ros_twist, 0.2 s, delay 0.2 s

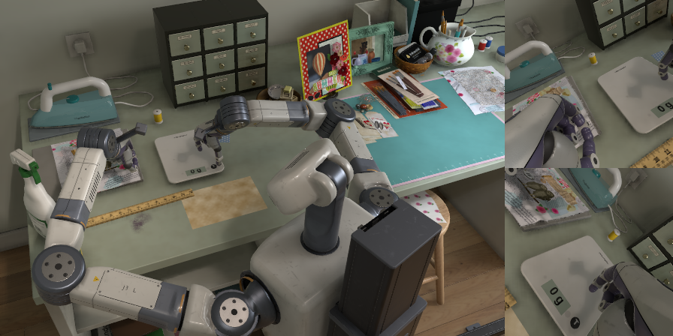R 560 -81 374, 0 0 -100, 100 5 0, 47, tips 15 4 124, 15 89 125, 6 44 74, -10 41 66, -22 39 60. L 606 126 415, -12 -26 -96, -91 41 0, 0, tips 18 -40 106, 20 -51 108, 6 -44 69, -10 -40 61, -21 -40 55. Base. Camera -391 543 1344, 57 -47 -67, -64 -77 -1

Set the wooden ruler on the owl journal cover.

right_twist: {linear: {x: 0.000, y: 0.000, z: 0.000}, angular: {x: 0.00, y: 0.00, z: 0.00}}
right_gripper: {position: 0.047}
right_thumb: {thumb_x: 0.000, thumb_y: 0.000, thumb_z: 0.000}
right_index: {index_x: 0.000, index_y: 0.000, index_z: 0.000}
right_middle: {middle_x: 0.000, middle_y: 0.000, middle_z: 0.000}
right_ring: {ring_x: 0.000, ring_y: 0.000, ring_z: 0.000}
right_little: {little_x: 0.000, little_y: 0.000, little_z: 0.000}
left_twist: {linear: {x: -0.035, y: 0.028, z: -0.088}, angular: {x: 0.00, y: 0.00, z: 0.13}}
left_gripper: {position: 0.020}
left_thumb: {thumb_x: -0.006, thumb_y: 0.095, thumb_z: 0.011}
left_index: {index_x: -0.014, index_y: -0.097, index_z: 0.006}
left_middle: {middle_x: 0.000, middle_y: 0.005, middle_z: 0.018}
left_ring: {ring_x: 0.000, ring_y: 0.000, ring_z: 0.007}
left_little: {little_x: 0.000, little_y: -0.002, little_z: 0.008}
cmd_vel: {linear: {x: 0.000, y: 0.000}, angular: {z: 0.00}}
